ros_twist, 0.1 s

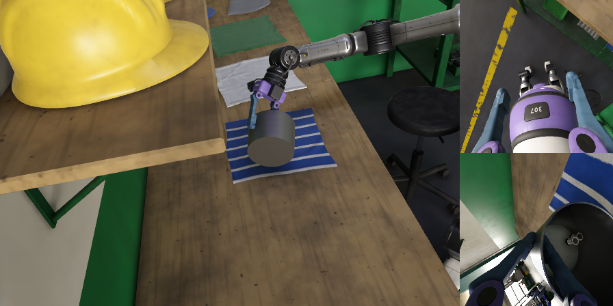R 545 -712 143, 81 1 -58, -51 51 -69, 2. L 373 -55 303, 0 0 -100, 0 -100 0, 100. Camera 1193 -126 812, -51 -56 -65, -63 76 -16

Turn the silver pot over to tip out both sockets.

right_twist: {linear: {x: -0.035, y: -0.025, z: -0.023}, angular: {x: 0.28, y: -0.40, z: 0.04}}
right_gripper: {position: 0.000}
left_twist: {linear: {x: 0.000, y: 0.000, z: 0.000}, angular: {x: 0.00, y: 0.00, z: 0.00}}
left_gripper: {position: 0.100}
